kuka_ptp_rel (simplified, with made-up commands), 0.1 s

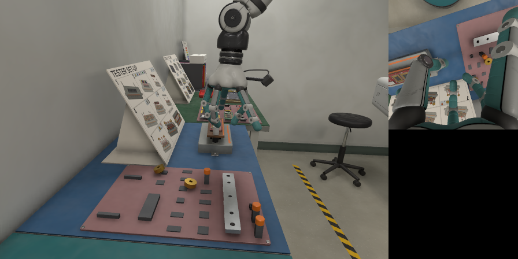R joints -10 24 116 5 38 -33, 533 101 131, 3 6 -100, 77 63 7, 42, tips 0 -29 146, 112 -36 130, 17 24 147, -17 24 146, -113 -37 129. Torso joints 694. Camera 358 720 322, 37 -87 -32, -92 -40 2

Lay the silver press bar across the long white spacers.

PTP_REL {A1 -3.68, A2 0.27, A3 0.51, A4 -1.14, A5 -0.93, A6 7.60}
GRIP(42.6)
